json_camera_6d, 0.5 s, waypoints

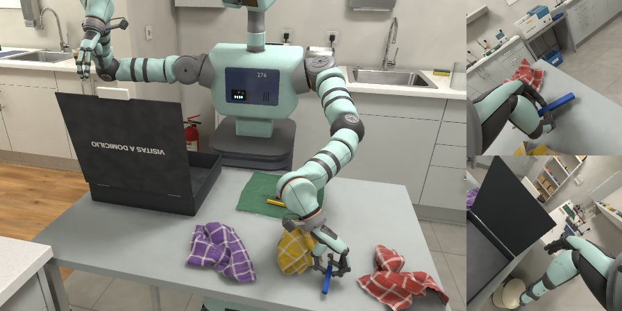R -413 -251 1057, -1 90 43, -20 42 -88, 81, tips 13 -10 103, 18 89 104, 3 90 105. L 214 269 795, -9 98 19, -95 -14 28, 3, tips 15 -27 90, 15 -49 92, 5 -37 56. Base. Camera 598, 1 -90 -43
{"right": {"position": [-0.413, -0.251, 1.057], "rotation": [0.979, 0.094, -0.180, -0.203, 0.421, -0.884], "gripper": 0.081, "thumb": [0.013, -0.010, 0.103], "index": [0.018, 0.089, 0.104], "middle": [0.003, 0.090, 0.105]}, "left": {"position": [0.214, 0.269, 0.795], "rotation": [-0.299, 0.158, -0.941, -0.950, -0.142, 0.278], "gripper": 0.003, "thumb": [0.015, -0.027, 0.090], "index": [0.015, -0.049, 0.092], "middle": [0.005, -0.037, 0.056]}, "base": [0.000, 0.000, 0.000]}

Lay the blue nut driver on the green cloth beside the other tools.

{"right": {"position": [-0.413, -0.250, 1.057], "rotation": [0.979, 0.095, -0.179, -0.203, 0.420, -0.885], "gripper": 0.081, "thumb": [0.013, -0.010, 0.103], "index": [0.018, 0.089, 0.104], "middle": [0.003, 0.090, 0.105]}, "left": {"position": [0.215, 0.254, 0.787], "rotation": [-0.299, 0.160, -0.941, -0.950, -0.142, 0.278], "gripper": 0.001, "thumb": [0.015, -0.029, 0.090], "index": [0.015, -0.048, 0.091], "middle": [0.005, -0.037, 0.057]}, "base": [0.000, 0.000, 0.000]}
